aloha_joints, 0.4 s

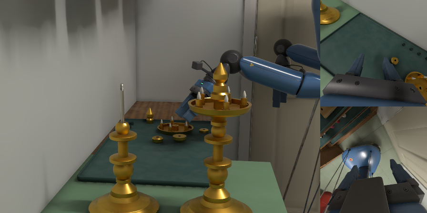R joints 0 -26 132 0 -106 0, 272 -215 843, 0 0 -100, 0 -100 0, 94. L joints 16 -19 126 -24 -69 -147, 407 399 904, 47 54 -70, 75 -66 -1, 54. Torso joints 693. Base. Camera -180 1589 1230, 48 -85 -22, -87 -49 0
[0.280, -0.329, 2.202, -0.426, -1.202, -2.561, 0.57, -0.002, -0.448, 2.298, 0.000, -1.851, 0.002, 1.00, 0.693, 0.000, 0.000, 0.000]

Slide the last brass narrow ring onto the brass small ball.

[-0.081, -0.397, 2.154, -0.497, -1.143, -2.410, 0.57, -0.001, -0.447, 2.298, 0.000, -1.851, 0.002, 1.00, 0.693, 0.000, 0.000, 0.000]
